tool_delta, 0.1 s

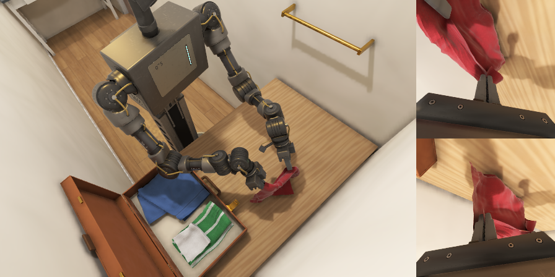R 116 989 285, 51 78 -36, 20 30 93, 2. L 230 987 379, 29 80 -53, 18 50 85, 2. Base. Camera 1927, -12 87 48, 99 14 0

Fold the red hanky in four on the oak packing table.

R518510503500502500498 L512521502496501500499 B500500500
